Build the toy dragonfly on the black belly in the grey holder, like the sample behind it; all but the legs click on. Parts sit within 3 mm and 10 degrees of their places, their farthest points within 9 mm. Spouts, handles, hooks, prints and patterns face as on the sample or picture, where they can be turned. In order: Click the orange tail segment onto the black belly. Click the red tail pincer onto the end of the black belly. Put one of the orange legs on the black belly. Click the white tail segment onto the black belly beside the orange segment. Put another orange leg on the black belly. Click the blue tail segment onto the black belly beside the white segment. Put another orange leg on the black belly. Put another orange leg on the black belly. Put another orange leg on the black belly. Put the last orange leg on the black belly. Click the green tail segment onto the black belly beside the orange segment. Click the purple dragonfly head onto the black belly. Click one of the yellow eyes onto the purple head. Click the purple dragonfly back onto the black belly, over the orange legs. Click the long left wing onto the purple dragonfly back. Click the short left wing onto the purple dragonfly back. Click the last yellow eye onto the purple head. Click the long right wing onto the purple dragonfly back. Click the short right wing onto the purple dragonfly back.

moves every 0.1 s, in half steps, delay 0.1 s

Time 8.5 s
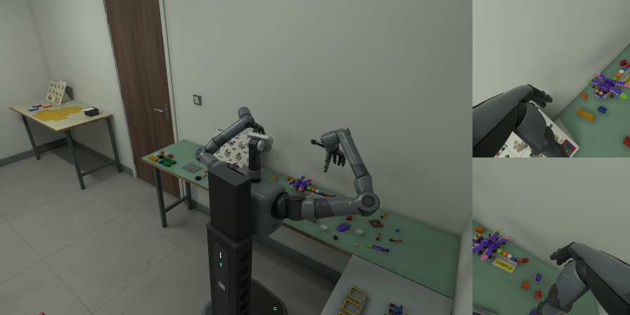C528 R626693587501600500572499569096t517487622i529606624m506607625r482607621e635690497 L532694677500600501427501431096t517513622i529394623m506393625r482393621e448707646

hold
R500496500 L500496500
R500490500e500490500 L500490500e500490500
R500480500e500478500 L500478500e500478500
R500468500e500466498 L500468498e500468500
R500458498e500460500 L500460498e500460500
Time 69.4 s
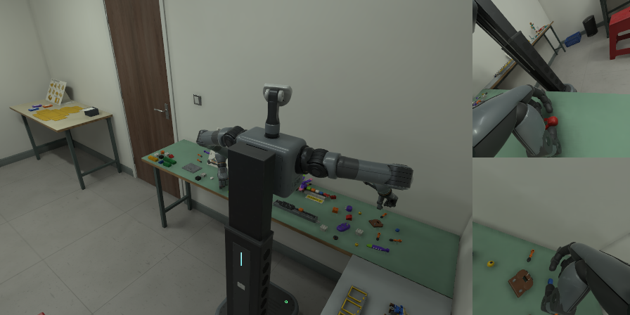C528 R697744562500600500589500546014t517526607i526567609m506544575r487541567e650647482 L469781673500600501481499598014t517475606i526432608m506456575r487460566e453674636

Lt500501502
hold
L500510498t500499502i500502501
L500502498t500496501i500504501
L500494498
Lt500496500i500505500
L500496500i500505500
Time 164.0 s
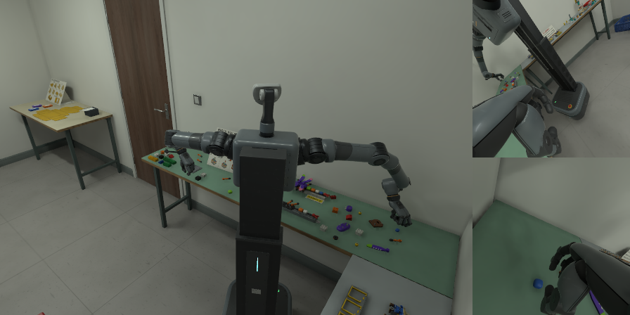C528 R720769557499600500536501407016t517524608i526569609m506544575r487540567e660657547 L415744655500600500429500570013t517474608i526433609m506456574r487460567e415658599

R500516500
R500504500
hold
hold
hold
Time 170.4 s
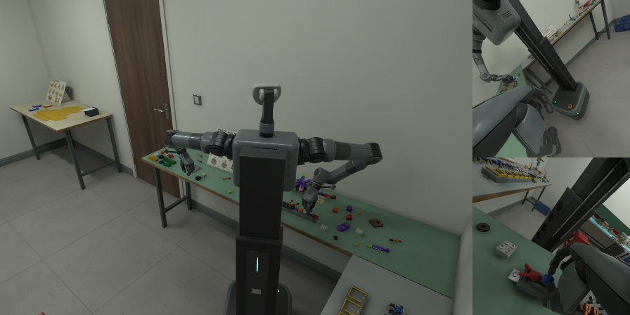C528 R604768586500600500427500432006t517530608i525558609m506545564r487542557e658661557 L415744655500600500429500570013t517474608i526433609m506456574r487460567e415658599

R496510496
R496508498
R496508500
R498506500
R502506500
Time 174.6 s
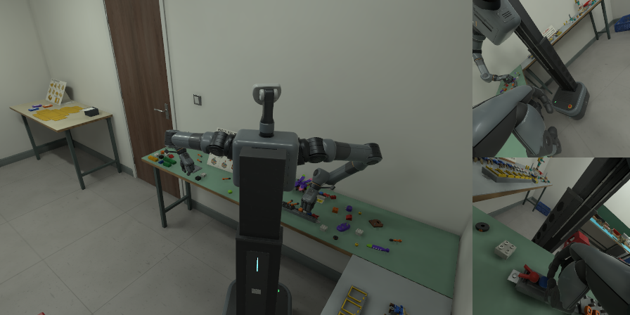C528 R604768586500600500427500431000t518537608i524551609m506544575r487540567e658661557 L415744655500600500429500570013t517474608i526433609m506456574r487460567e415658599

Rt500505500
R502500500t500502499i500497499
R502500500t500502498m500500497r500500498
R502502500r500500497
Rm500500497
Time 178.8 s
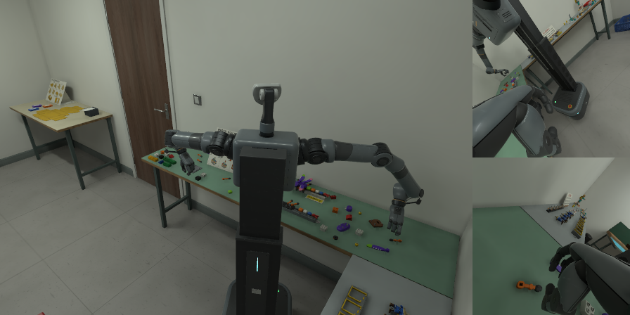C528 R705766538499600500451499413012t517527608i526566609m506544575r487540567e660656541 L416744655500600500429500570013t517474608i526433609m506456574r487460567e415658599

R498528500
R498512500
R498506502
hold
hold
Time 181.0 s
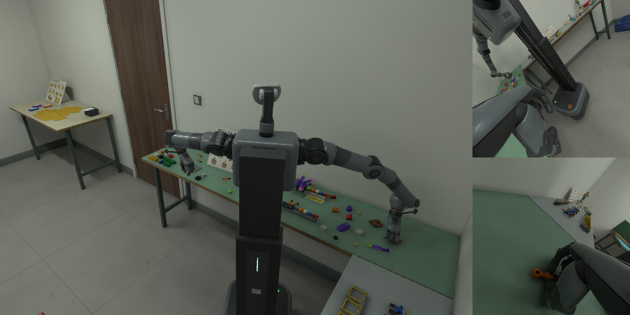C528 R706781539500600500452500412006t517531607i525562609m506544575r487540567e657672544 L415744655500600500429500570013t517474608i526433609m506456574r487460567e415658599

hold
Rt500501500i499496500
Rt500502501i500496501
Rt500503501i500496501
Rt500504501i500496501
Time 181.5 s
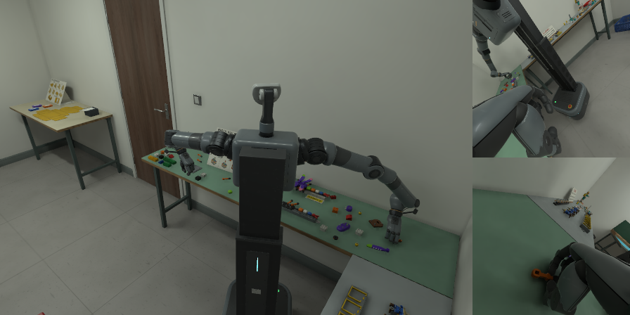C528 R706781539500600500452500412002t517532607i525556609m506544575r487540567e657672544 L415744655500600500429500570013t517474608i526433609m506456574r487460567e415658599

R500506500t500504500i499495500
Rt500499500i500499500
Rt501502499i500497498m500500499r500500499
Rt501505497i500495496m500500497r500500497
Rt501507497i499494496
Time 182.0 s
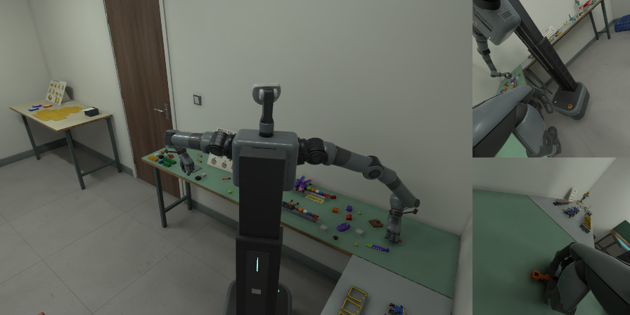C528 R706781538500600500452500412000t517534607i524553609m506544574r487540566e657672544 L415744655500600500429500570013t517474608i526433609m506456574r487460567e415658599

Rm500500497r500500497
Rt501507498m500500497r500500497
Rm500500497r500500497 L500500500
Ri500494497m500500497r500500497
R498498500
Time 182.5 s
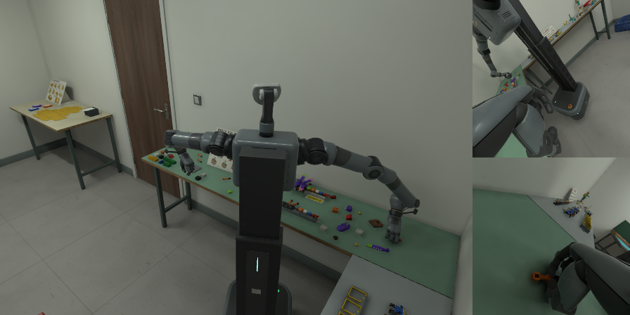C528 R706781539500600500452500412000t516535606i524552608m506544569r487541562e657672544 L415744655500600500429500570013t517474608i526433609m506456574r487460567e415658599

R498476500t502506498m500500497r500500497
R498446500500498500500
R490416508500496500500
R474400518500492500500m500500497r500501498
R448402537500484500500
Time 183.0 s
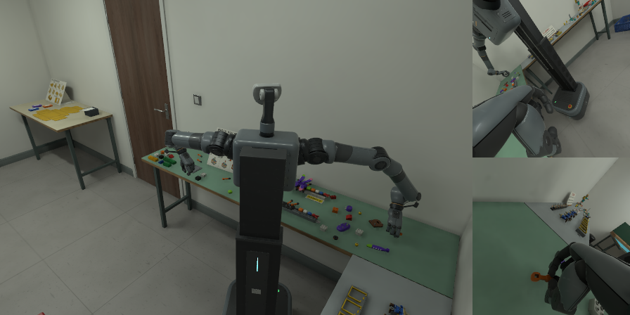C528 R704768540501600500454500411000t516536607i524552608m506544566r487541558e660659542 L415744655500600500429500570013t517474608i526433609m506456574r487460567e415658600

R423418553500476502500
R401450567500468502500m500501499r500502499
R389478571500464502500
R383494571498462502500
R383498569498462502500
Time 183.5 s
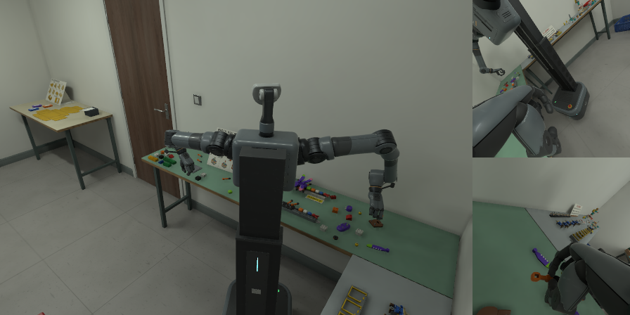C528 R681753555501600500480500402000t516536607i524552608m506545563r486543556e658636537 L415744655500600500429500570013t517474608i526433609m506456574r487460567e415658600

R381500567500462502500
R381500561500462500500
R379500558500460500500
R377500556500460502500e505540552
R377500554498462502500e503548566
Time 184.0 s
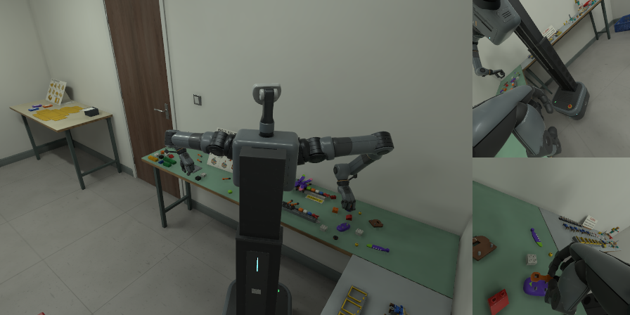C528 R648753572501600500516500401000t516536607i524552608m506545563r486543556e659640543 L415744655500600500429500570013t517474608i526433609m506456574r487460567e415658600

R375500550498462500500
R371502544500460500500
R371502542500460502500
R370500538500460502500
R370500534500460500500
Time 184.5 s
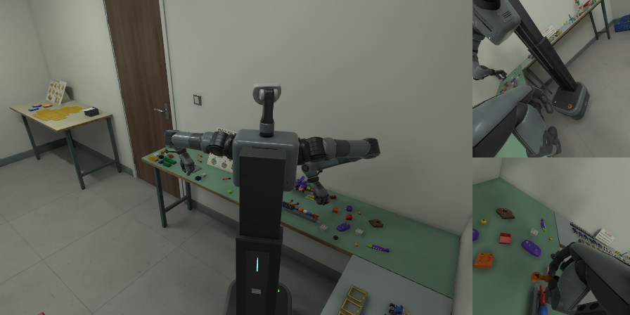C528 R614753585500600500551500414000t516536607i524552608m506545563r486543556e658656563 L415744655500600500429500570013t517474608i526433609m506456574r487460567e415658599

R370504530500460500500e429574609
R374512526500462500500
R390528519500468502500e411554591
R412544513500474502500e415540575
R448550507502484500500
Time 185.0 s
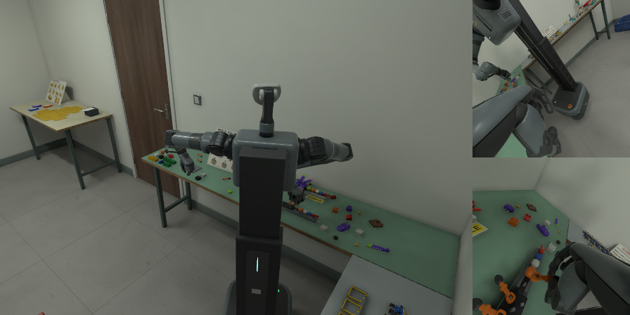C528 R582758592500600499576499435000t516536607i524552608m506545563r486543556e639675590 L415745655500600500429500570013t517474608i526433609m506456574r487460567e415658599

R478548502502492500500
R496536498
R500518500500500502500
R500506500
hold
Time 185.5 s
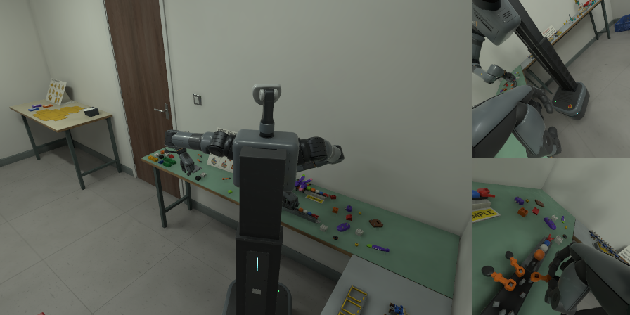C528 R577767593501600500580500440000t516536607i524552608m506545563r486543556e629681596 L415744655500600500429500570013t517474608i526433609m506456574r487460567e415658599

hold
hold
R500506500500506500500
R498512502500512500500
R498512502500510500500
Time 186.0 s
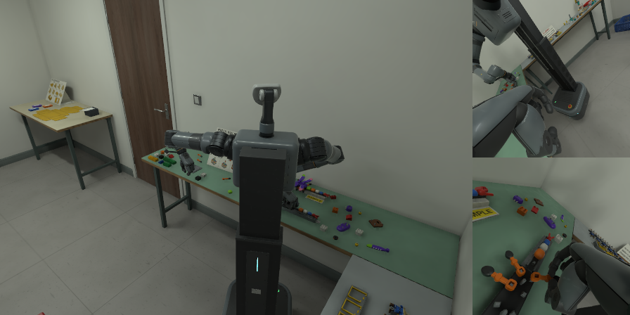C528 R577768593501600500577500436000t516536607i524552608m506545563r486543556e629682595 L415744655500600500429500570013t517474608i526433609m506456574r487460567e415658599

R498510500
R500510498
R502510496
R502508496
R502508494
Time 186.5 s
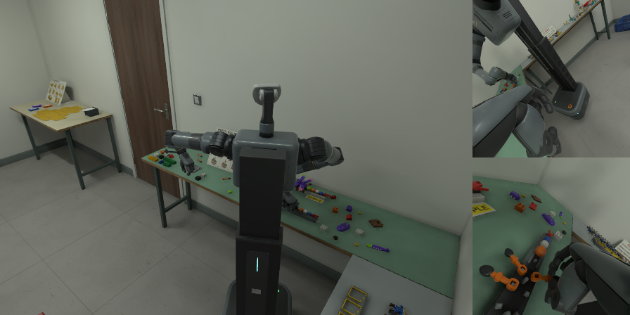C528 R577771593501600500576500435000t516536607i524552608m506545563r486543556e629683595 L415744655500600500429500570013t517474608i526433609m506456574r487460567e415658599

R502508494t503506498
R502508496
R502506498
R500504500
R500504502
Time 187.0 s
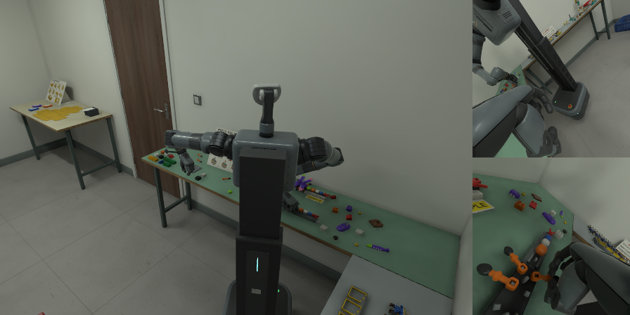C528 R577773592500600500576500435000t517535607i524552608m506545563r486543556e629684594 L415744655500600500429500570013t517474608i526433609m506456574r487460567e415658599

R500504502
hold
hold
hold
Rt501503499i500497499
Rt499500500i500499500
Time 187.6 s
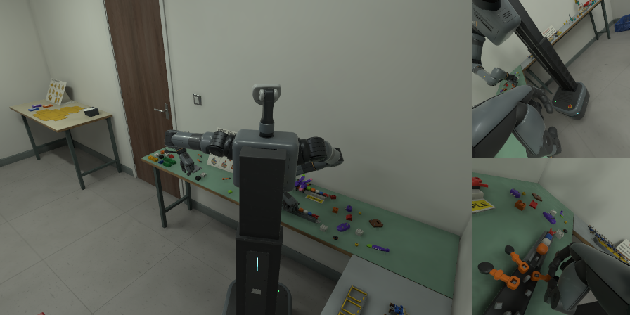C528 R577773592500600500576500435000t517535607i524553608m506545563r486543556e629684594 L415744655500600500429500570013t517474608i526433609m506456574r487460567e415658599

Rt500499500i500501500
Rt500498500i500502500
Rt501498499i500503499
Rt501497500
Rt501495500i501507500m500499504r500498504
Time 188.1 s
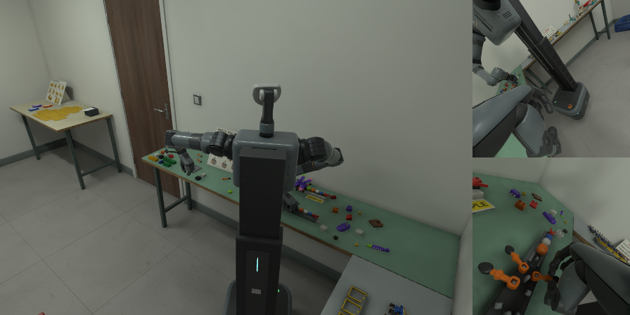C528 R577773592500600500576500435001t517533607i525555608m506545563r486543556e629684594 L415744655500600500429500570013t517474608i526433609m506456574r487460567e415658599

Rm500498507r500497506
Rt500499501m500499508r500498507
Rt500502501m500500507r500499506
Rm500500505r500500505
R500498500m500500503
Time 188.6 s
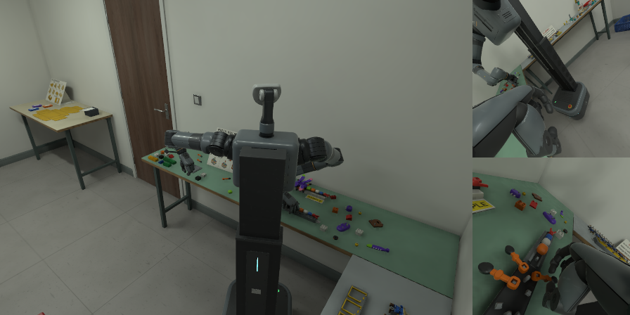C528 R577773592500600500576500435006t517530608i525562609m506544572r487540564e629684594 L415744655500600500429500570013t517474608i526433609m506456574r487460567e415658599

R500494500
R500488500
R500484500
R500482500
R500486500
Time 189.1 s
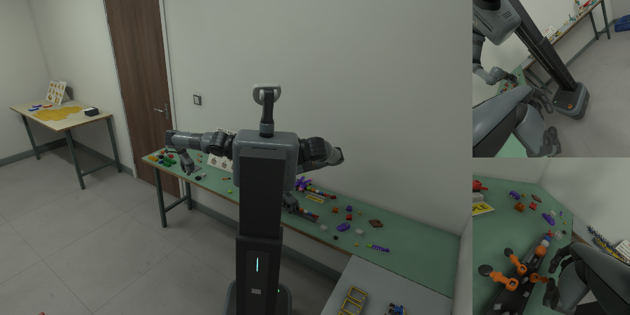C528 R577770592500600500576500435005t517531608i525562609m506544574r487540566e629683594 L415744655500600500429500570013t517474608i526433609m506456574r487460567e415658599

Rm500500501
R500498500
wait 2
R500478500t500495499i501504500
R500454500
R500438500t500496500
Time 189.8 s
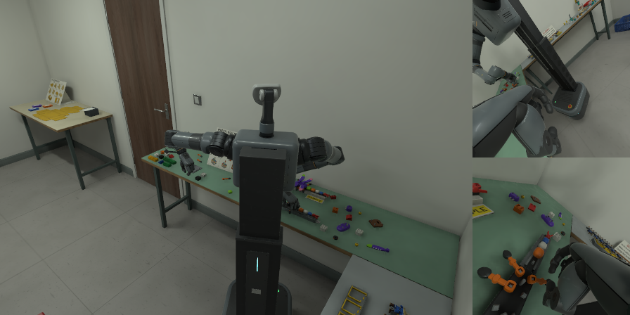C528 R577767592500600500576500435006t517531608i525562609m506544575r487540566e630682595 L415744655500600500429500570013t517474608i526433609m506456574r487460567e415658599

R500432498e514458512
R502438500i500501500e508452518
R502454500e506462514
R500476500
R500492500
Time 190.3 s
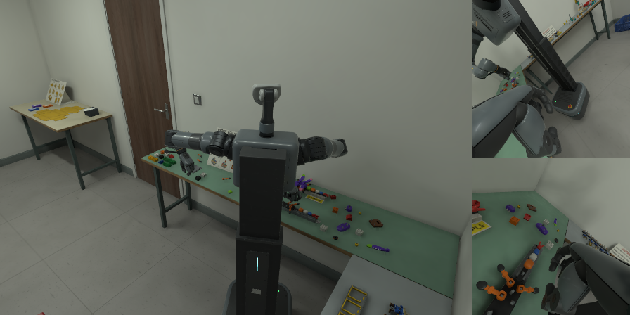C528 R577751592500600500576500435012t517527608i526566609m506544575r487540566e633671598 L415744655500600500429500570013t517474608i526433609m506456574r487460567e415658599

hold
hold
hold
B500500504
B500500513
B500500524
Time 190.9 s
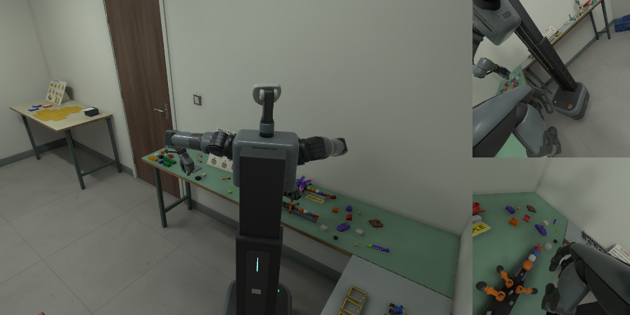C528 R576751593500600500577500436012t517527608i526566609m506544575r487540566e633671599 L414744654500600500428500570013t517474608i526433609m506456574r487460567e414658598

L498500498 B500500534
B500500542
B500500549
R498500500 L498500498 B500500556
B500500563
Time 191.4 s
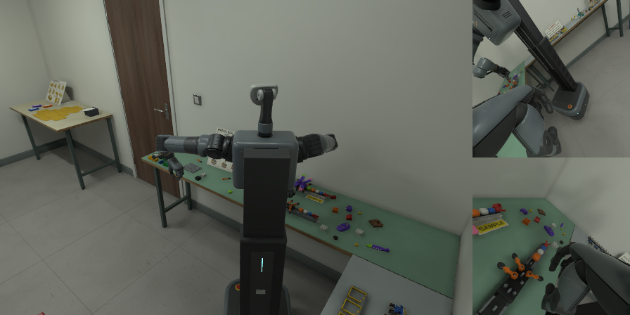C528 R568751599500600500585500447012t517527608i526566609m506544575r487540566e624671611 L398744637500600500419500559013t517474608i526433609m506456574r487460567e408658584

B500500569
L498500498 B500500574
B500500578
B500500582
B500500584
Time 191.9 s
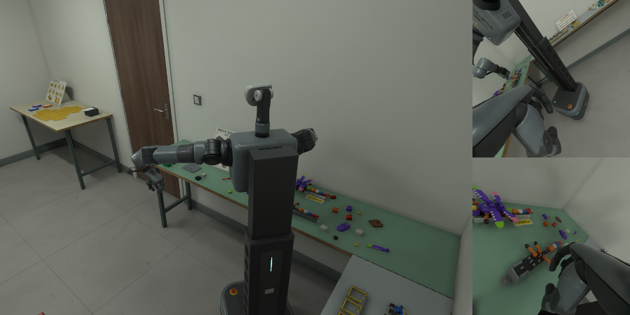C528 R547751607500600500597500474012t517527608i526566609m506544575r487540566e595671637 L374744593500600500405500533013t517474608i526433609m506456574r487460567e398658543

B500500584
B500500584
B500500582
B500500579
B500500576
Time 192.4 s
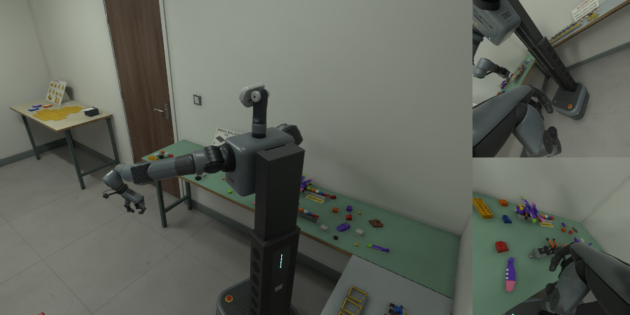C528 R526751609500600500600500502012t517527608i526566609m506544575r487540566e568671650 L364744548500600500400500506013t517474608i526433609m506456574r487460567e400658511

B500500572
B500500567
B500500560
B500500552
L502498502 B500500543
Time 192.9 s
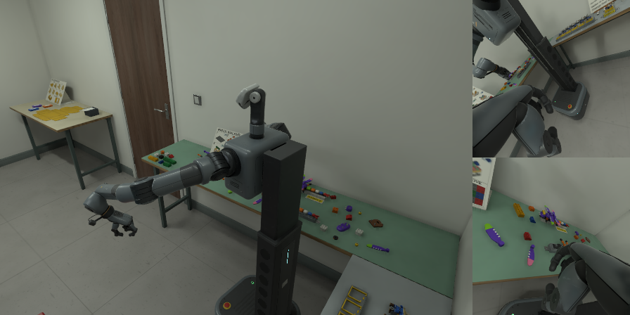C528 R508751606500600500596500527012t517527608i526566609m506544575r487540566e537671656 L365745507500600501402500481013t517474608i526433609m506456574r487460567e410658478

B500500535
B500500527
L500500502 B500500518
B500500509
R502500502 L500500504
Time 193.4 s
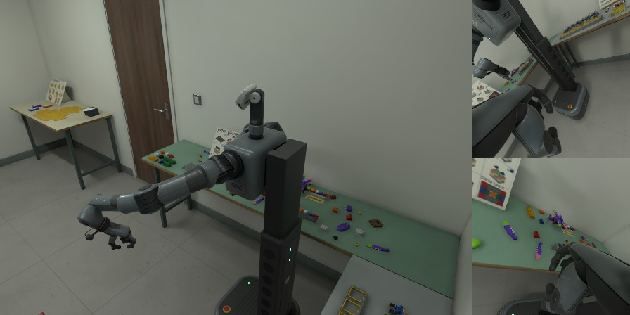C528 R500751603500600500593500537012t517527608i526566609m506544575r487540566e522671656 L369744490500600501405500470013t517474608i526433609m506456574r487460567e418658464

hold
hold
hold
hold
hold
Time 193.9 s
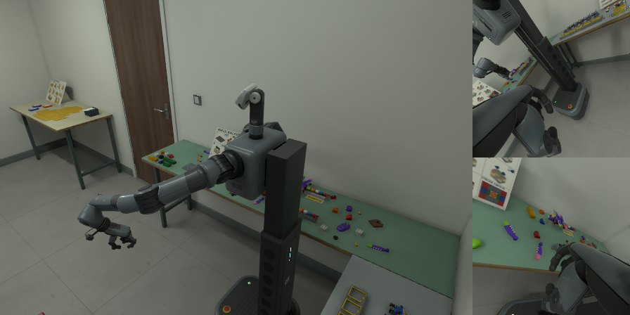C528 R500751603500600500593500537012t517527608i526566609m506544575r487540566e522671656 L369744490500600500405500470013t517474608i526433609m506456574r487460567e419658464

B504500500
B510500500
B516500500
B522500500
B528500500
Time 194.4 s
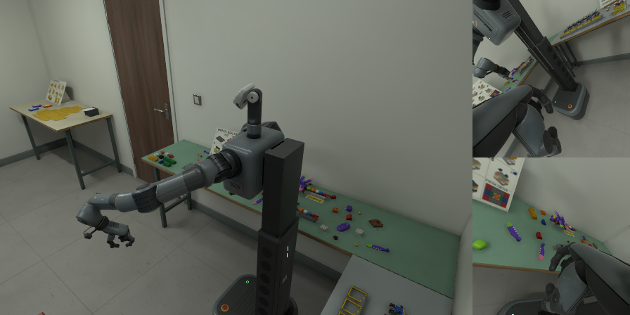C528 R497750606500600500593500537012t517527608i526566609m506544575r487540566e519671658 L366744493500600501405500470013t517474608i526433609m506456574r487460567e416658466

B534500501
B539500501
B545500501
B550500500
B554500500
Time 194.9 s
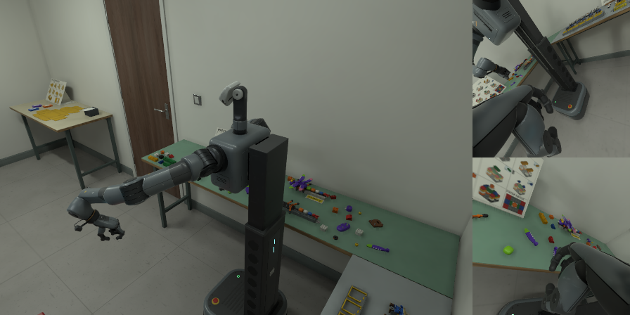C528 R481750619500600501593500537012t517527608i526566609m506544575r487540566e504671670 L350744505500600501405500470013t517474608i526433609m506456574r487460567e401658478

B557500500
B561500500
B565500500
B568500500
B570500500
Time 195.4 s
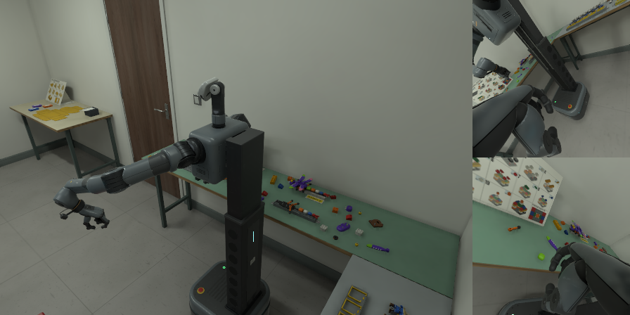C528 R455750639500600500593500537012t517527608i526566609m506544575r487540566e479671689 L324744525500600500405500470013t517474608i526433609m506456574r487460567e376658497

B572500500
B573500501
B574500501
B574500501
B574500500
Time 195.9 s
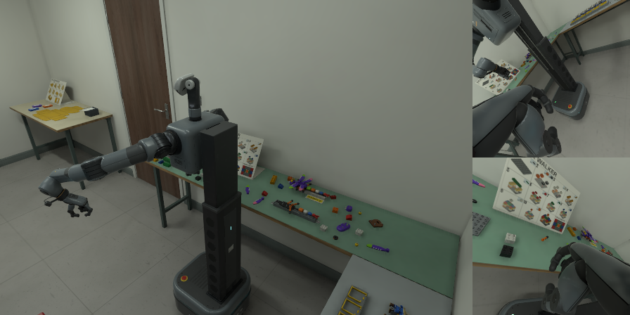C528 R424751663500600500593500537012t517527608i526566609m506544575r487540566e448671713 L293744549500600500405500470013t517474608i526433609m506456574r487460567e345658520

B573500500
B572500500
B571500500
B568500500
B565500500
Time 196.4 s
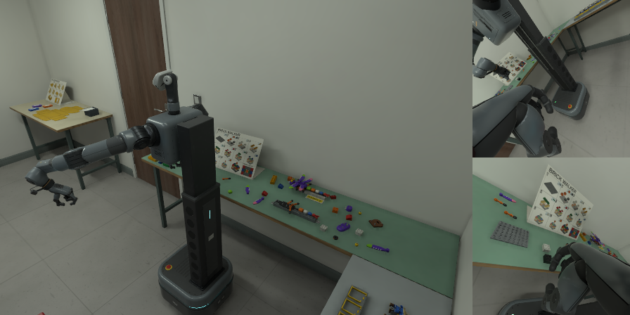C528 R393751687500600500593500537012t517527608i526566609m506544575r487540566e417671737 L262744573500600500405500470013t517474608i526433609m506456574r487460567e314658544

B562500500
B559500501
B554500501
B550500500
B545500500
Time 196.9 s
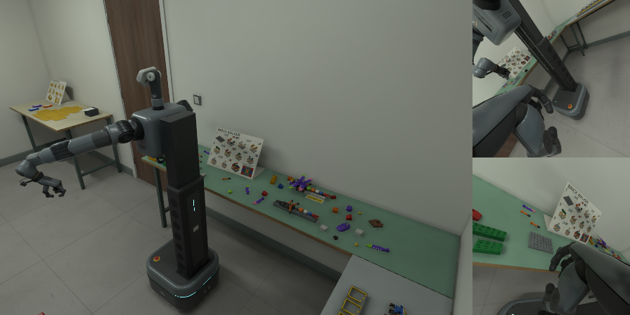C528 R367751706500600500593500537012t517527608i526566609m506544575r487540566e391671757 L237745592500600500405500470013t517474608i526433609m506456574r487460567e288658564

B540500500
B534500500
B528500500
B523500500
B517500500
